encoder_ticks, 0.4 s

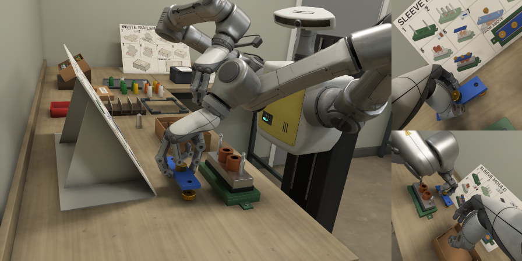R joints 110 35 -62 102 -97 86 -112, 470 115 155, 0 0 -100, 90 44 0, 41, tips 14 22 134, 25 80 136, 7 79 135, -11 43 71. L joints -44 142 42 122 77 -38 73, 612 280 46, 0 0 -100, -100 7 0, 36, tips 14 -24 134, 25 -77 135, 6 -77 135, -11 -47 60. Torso joints 495. Base. Camera 882 892 388, -41 -84 -35, -91 41 8
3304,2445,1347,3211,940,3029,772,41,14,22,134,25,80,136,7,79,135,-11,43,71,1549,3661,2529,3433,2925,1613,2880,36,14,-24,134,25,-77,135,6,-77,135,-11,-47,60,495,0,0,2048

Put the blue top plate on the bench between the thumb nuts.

3304,2445,1347,3211,940,3028,772,41,14,22,134,26,80,135,7,79,135,-11,43,71,1527,3660,2521,3441,2873,1627,2919,22,14,-54,124,24,-61,131,6,-62,130,-11,-47,60,495,0,0,2048
